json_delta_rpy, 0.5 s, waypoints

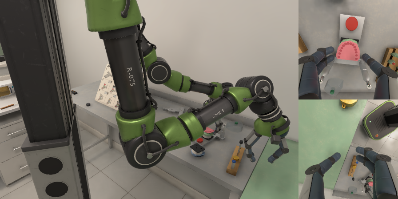R 519 -220 216, 0 0 -100, -86 50 0, 37, tips 0 -27 145, 12 26 147, -12 26 147. L 583 180 66, 2 -3 -100, -44 90 -3, 67, tips 0 43 145, 12 -42 147, -12 -42 147. Base. Camera 47 -609 639, 23 88 -41, 97 -25 0

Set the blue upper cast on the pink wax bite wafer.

{"right": {"position": {"x": -0.2, "y": 0.0, "z": 0.1}, "thumb": {"thumb_x": 0.0, "thumb_y": -0.2, "thumb_z": -0.3}, "index": {"index_x": 0.0, "index_y": -0.1, "index_z": 0.1}, "middle": {"middle_x": 0.0, "middle_y": 0.4, "middle_z": 0.1}}, "left": {"position": {"x": -3.7, "y": -3.4, "z": 55.7}, "rotation": {"roll": 0.2, "pitch": -0.2, "yaw": -3.1}, "grip": 0.54, "thumb": {"thumb_x": 0.0, "thumb_y": 0.1, "thumb_z": 0.0}, "index": {"index_x": 0.0, "index_y": -0.4, "index_z": 0.0}, "middle": {"middle_x": 0.0, "middle_y": 0.1, "middle_z": 0.0}}, "base": {"forward": 0.0, "left": -0.1, "turn_left": 0.0}}
